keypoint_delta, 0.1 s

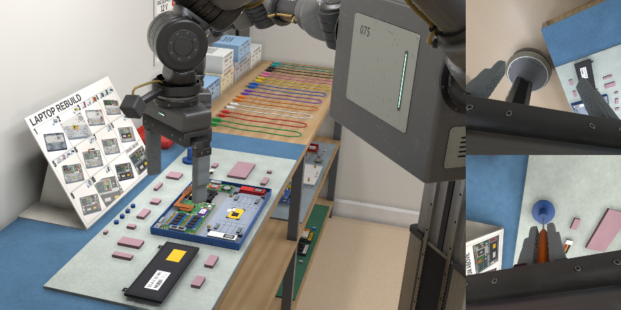R -96 656 1831, 1 100 0, 98 0 18, 14. L -68 395 881, 0 100 0, -62 0 79, 110. Base. Camera 766, 2 37 93, 100 -4 0

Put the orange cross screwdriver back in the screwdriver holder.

R501501500516501492480501506 L500500500 B500500500
